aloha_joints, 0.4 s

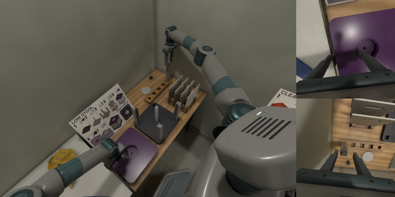R joints 86 55 -81 35 -95 92 -14, 645 -723 254, -1 2 -100, 12 99 2, 57. L joints 95 23 -126 113 -101 57 -92, 501 100 95, 0 0 -100, -8 -100 0, 109. Torso joints 754. Base. Camera 186 161 1018, 39 -48 -79, -81 -58 -5
[1.654, 0.397, -2.202, 1.978, -1.756, 0.994, -1.605, 0.85, 1.494, 0.968, -1.414, 0.604, -1.657, 1.597, -0.252, 0.44, 0.754, 0.000, 0.000, 0.000]

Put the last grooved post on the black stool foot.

[1.654, 0.397, -2.202, 1.978, -1.756, 0.994, -1.605, 0.85, 1.496, 0.940, -1.422, 0.531, -1.672, 1.581, -0.330, 0.44, 0.754, 0.000, 0.000, 0.000]
